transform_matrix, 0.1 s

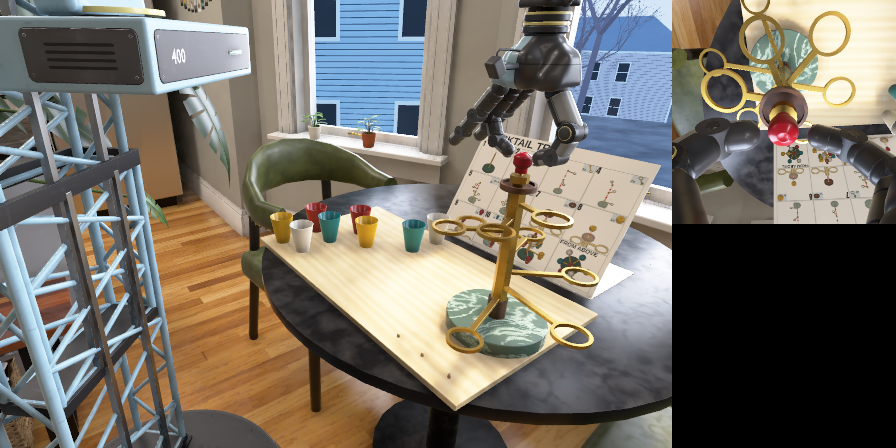R 658 120 331, 0 0 -100, -56 83 0, 40, tips 0 -33 158, 30 121 160, 0 31 160, -30 123 159. Base. Camera 452 -563 513, -11 91 -41, 99 12 -1
matrix: -0.826 -0.564 0.000 0.658 -0.564 0.826 0.000 0.120 0.000 0.000 -1.000 0.331; gripper: 0.040; thumb: 0.000 -0.033 0.158; index: 0.030 0.121 0.160; middle: 0.000 0.031 0.160; ring: -0.030 0.123 0.159
base: 0.000 0.000 0.000

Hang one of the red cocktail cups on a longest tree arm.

matrix: -0.826 -0.564 0.000 0.658 -0.564 0.826 0.000 0.120 0.000 -0.001 -1.000 0.335; thumb: 0.000 -0.033 0.157; index: 0.030 0.125 0.157; ring: -0.030 0.125 0.156
